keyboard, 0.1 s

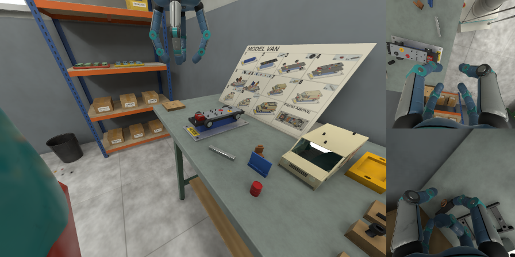R 753 221 -184, 33 93 18, -82 38 -44, 10, tips 0 -40 123, 15 0 123, 0 -17 79, -56 0 123. L -25 15 303, 0 100 0, -5 0 -100, 44, tips 0 29 123, 29 0 123, 0 -28 123, -29 0 123. Base. Head 42 32. Camera 254, 0 53 85, 100 0 0

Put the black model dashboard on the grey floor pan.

R> f3
